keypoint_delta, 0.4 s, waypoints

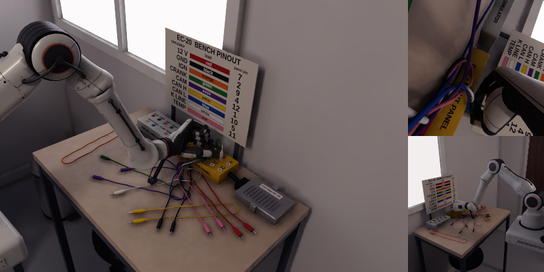R 88 707 952, 97 24 9, -9 -1 100, 0, tips 20 55 155, 26 78 159, 9 64 89, -14 62 79, -31 60 72. Base. Camera 778, 4 57 82, 100 -6 0

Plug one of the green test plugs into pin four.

R498501502501500500501500500t508528483i505472480m500500500r499501499l500501499 B500500500
